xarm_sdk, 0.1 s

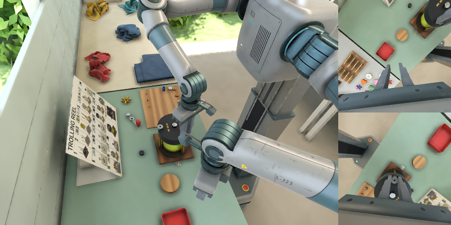R 417 157 177, 0 0 -100, 88 48 0, 22. L 452 431 265, 0 0 -100, -63 -77 0, 31. Base. Camera 626 639 874, -18 -65 -74, -97 23 3
right.set_servo_cartesian([417.5, 157.3, 177.5, 180.0, 0.1, 118.5])
right.set_gripper_position(148)
left.set_servo_cartesian([452.4, 431.4, 264.7, 179.9, 0.1, -39.4])
left.set_gripper_position(204)
base.move(0.0, 0.0, 0.0)

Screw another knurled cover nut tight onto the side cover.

right.set_servo_cartesian([418.1, 155.6, 176.6, 180.0, 0.2, 80.0])
right.set_gripper_position(2)
left.set_servo_cartesian([452.7, 430.8, 264.8, 180.0, 0.1, -39.4])
